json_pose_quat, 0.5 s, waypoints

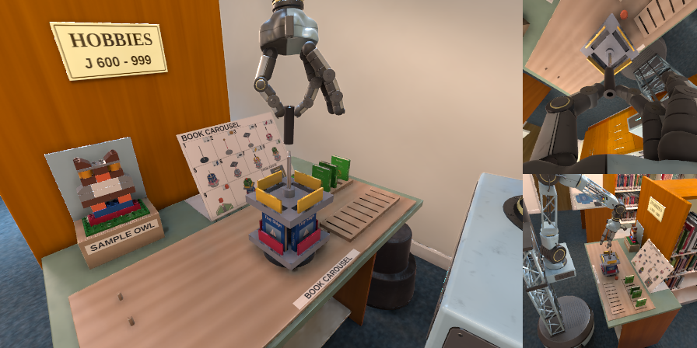R 506 9 389, -12 14 -98, -78 -62 1, 15, tips 0 -20 175, 30 95 176, 0 18 177, -30 95 176. Camera 182 450 499, 62 -66 -43, -74 -67 -5
{"arm": {"position": [0.506, 0.009, 0.389], "rotation": [0.036, -0.897, 0.433, 0.084], "gripper": 0.015, "thumb": [0.000, -0.020, 0.175], "index": [0.030, 0.095, 0.176], "middle": [0.000, 0.018, 0.177], "ring": [-0.030, 0.095, 0.176]}}

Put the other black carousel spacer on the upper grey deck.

{"arm": {"position": [0.509, 0.005, 0.377], "rotation": [0.027, -0.893, 0.438, 0.097], "gripper": 0.000, "thumb": [0.000, -0.003, 0.168], "middle": [0.000, -0.008, 0.165]}}
